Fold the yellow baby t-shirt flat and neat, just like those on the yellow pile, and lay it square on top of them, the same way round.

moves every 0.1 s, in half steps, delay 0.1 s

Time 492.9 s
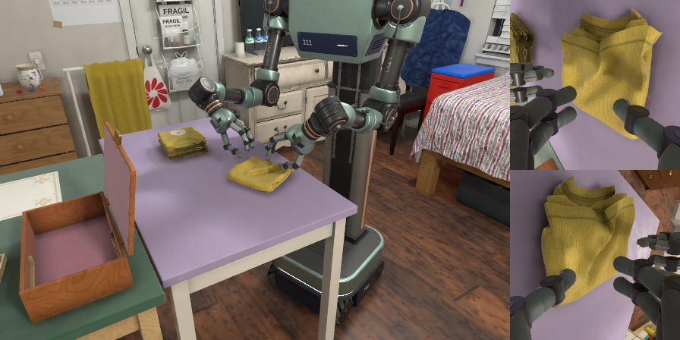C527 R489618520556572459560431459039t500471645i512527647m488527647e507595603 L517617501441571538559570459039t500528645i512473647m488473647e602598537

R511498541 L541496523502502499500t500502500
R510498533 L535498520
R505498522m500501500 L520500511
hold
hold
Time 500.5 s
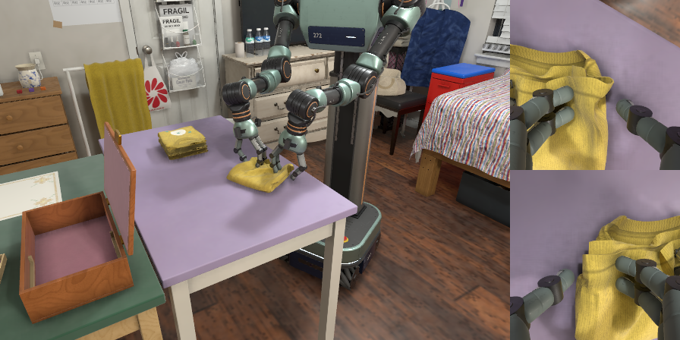C527 R495633526519597487580476445037t500472645i512527646m488527646e518575606 L521633508481597513580523445038t500528645i512472646m488473647e587575559

R504498499495500494500t500514496i500489497m500489497 L498498504504500507500t500488497i500510498m500510498
R504498499496500493500t500524491i500481494m500481494 L498496504505500506500t500499500i500501500m500501500
R506498500495500491500t500525490i500480494m500480494 L497496505505500506500t500493499i500506499m500506499
R504496499493500492500t500518492i500484495m500484495 L498498504505500509500t500501502i500501501m500501501
R506498500493500492500t500510497i500489497m500489497 L498498504506500510500t500495499i500504499m500504499
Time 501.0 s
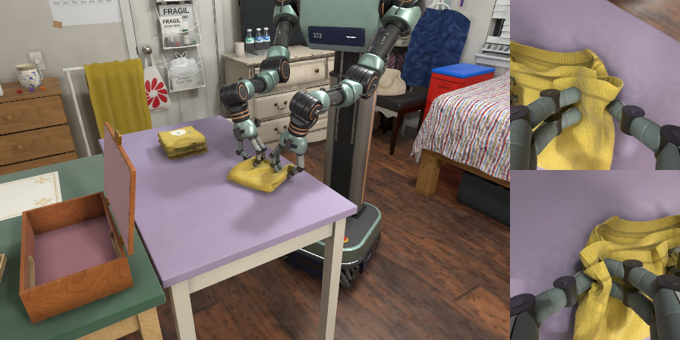C527 R496633525526595482578469446000t500493638i512511642m488510642e517575607 L520633509475595518579531446024t500521644i512479646m488480646e588576558

R506498500494500490500t500509498i500490498m500491498 L498498504506500510500t500486495i500512497m500512497
R504498499492500488500t500510497i500489497m500490497 L498498504508500512500t500475489i500520493m500520493
R503498500490500485500t500512495i500488496m500488496 L498498504509500513500t500478489i500518493m500518493
R504500502488500484500t500513494i500486495m500487495 L498498504510500515500t500484492i500514494m500515494
R503500500487500482500t500514493i500485494m500486494 L500500503513500518500i500514495m500515494
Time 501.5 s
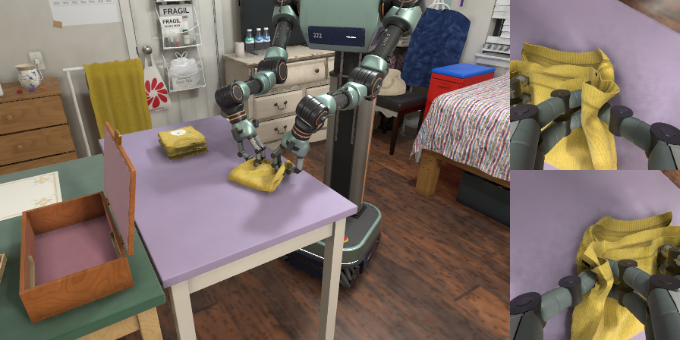C527 R497633525536590475574456449000t500493641i512510644m488510644e514576610 L519633509464590524574543449002t500508640i512489643m488489644e592577556

R504500499485500479500t500515492i500484493m500485493 L500500503515500524500t500485493
R503500500483500477500t500516492 L500500503517500525500m500515494
R504502502482500476500m500484494 L500502503517500525500t500484492i500515493m500516493
R503500500483500477500 L498502504515500521500i500516493
R503500500487500482500t500516491i500483492m500484493 L500502503512500516500t500484492
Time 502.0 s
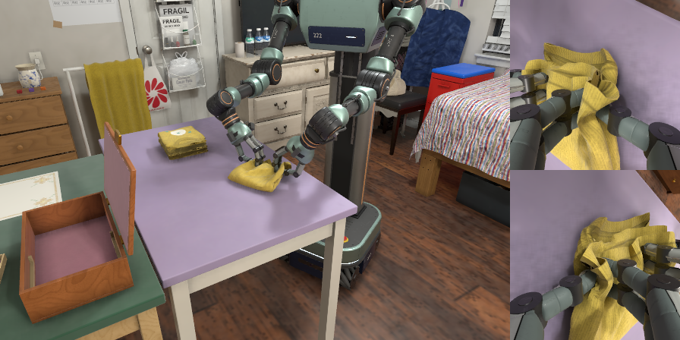C527 R498634524553576463563435457000t500494641i512510645m488510645e508577613 L518634510446576537563565457001t500507641i512489644m488489645e597577551

R501500502494500490500t500517491m500483492 L500500503506500510500
Lm500517493
hold
Ri500482492 Lt500483491
Li500517493m500518492
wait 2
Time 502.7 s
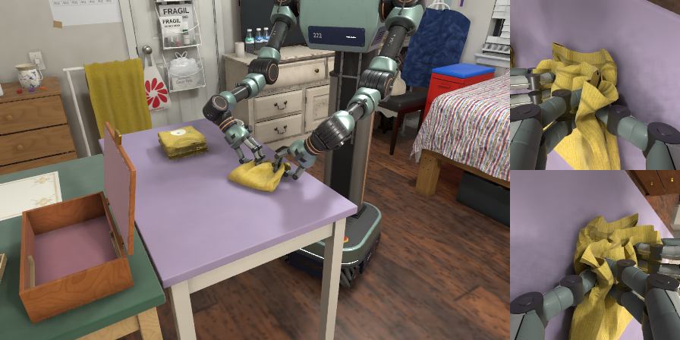C527 R498634524558571460559430460000t500494641i512510645m488509645e506577613 L518634510442571540559570460001t500507642i512489645m488490645e598577550

Li500518492
hold
R503498503 L500498506t500482490
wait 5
R501494502 L501494502
R501488502 L501490502
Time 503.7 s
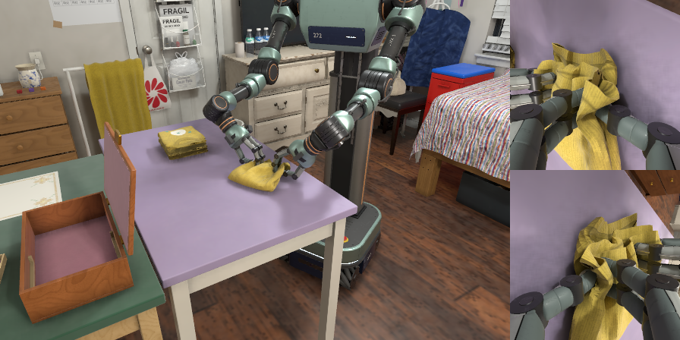C527 R498634524558571460559430460000t500494641i512510645m488509645e506577613 L517634511442571540559570460001t500507642i512489645m488490645e598577551

R501484502 L500486500
R501484502 L500484500
R500482500 L500480500
R500480500 L500480500
R500480500 L498480501
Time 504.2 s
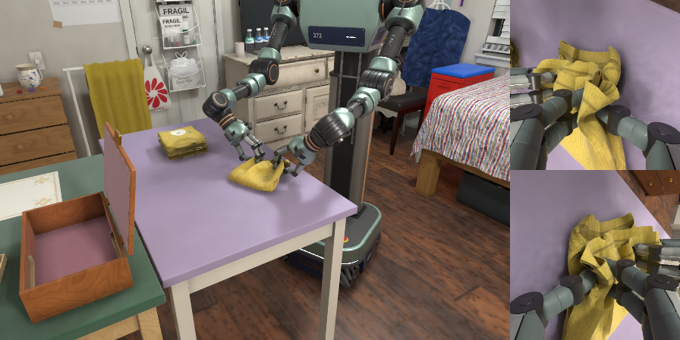C527 R498630523558571460559430460000t500493641i512510645m488509645e507577614 L517630510442571540559570460001t500507642i512489645m488490645e598577551

R500482500 L498480501m500518491
R500484500 L501484502
R501486502 L501488502
R501492502
L501496502
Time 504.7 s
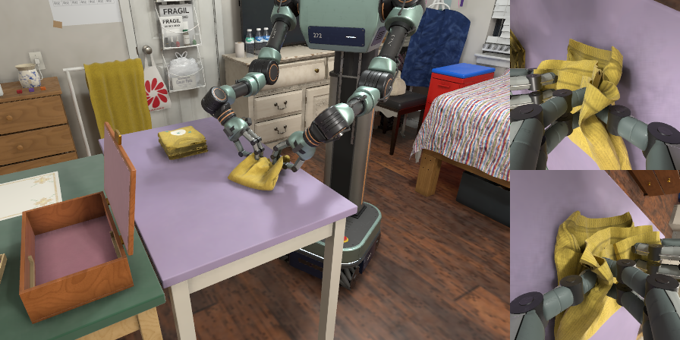C527 R498626523558571460559430460000t500493641i512510645m488509645e507577614 L517626510442571540559570460001t500507642i512489645m488490645e598577551

hold
hold
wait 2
R503508503 L503508503
R503518503 L503518503
R503520503 L503520503
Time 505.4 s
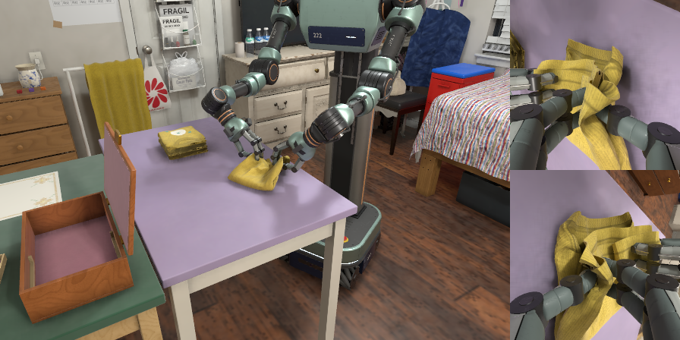C527 R498629523558571460558430460000t500493641i512510645m488509645e507577613 L517629510442571540559570460001t500507642i512489645m488490645e598577551

R502518506 L503518503
R502516506 L504516505
R502514506 L504512505
R505508509 L505508509500502500500
R507504515500502500500 L505504515
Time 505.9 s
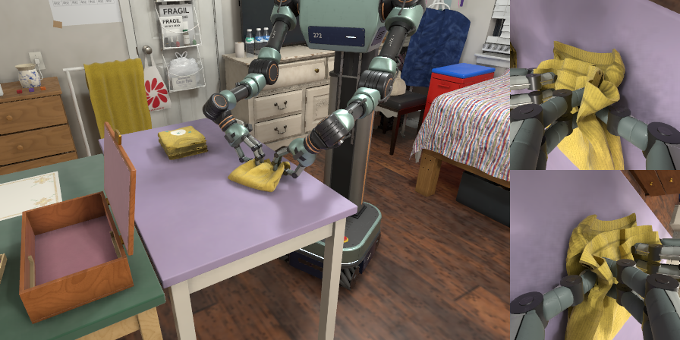C527 R499633524558571460558430460000t500493641i512510645m488509645e507577614 L518633511442571540558570459001t500507642i512489645m488490645e598577551

R510500521500504500500 L506500519500504500500
R510498523500506500500 L508498519500504500500
R511498525500506500500 L510498521500506500500
R512498526500506500500 L508498522500506500500
R513498528500506500500 L508500525500506500500
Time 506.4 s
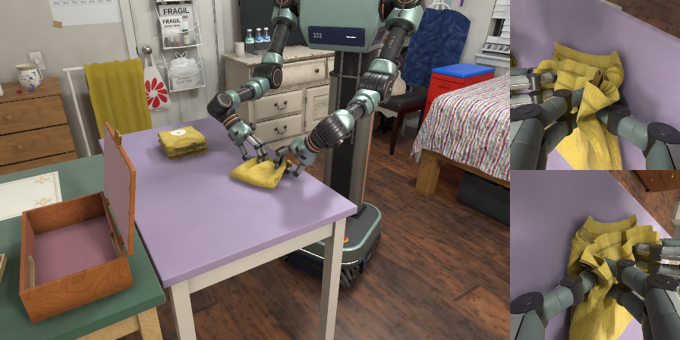C527 R501633530556571457557430457000t500493642i512510645m488509645e512585622 L519633516444571542557570457001t500507642i512489645m488490645e599580554

R515498529500506500500 L509498526500508500500
R516498531500506500500 L512498526500508500500
R517498533500508500500 L513498528500508500500
R517498533499508498500 L512498529500508500500
R519498534499508498500 L512498529500508500500
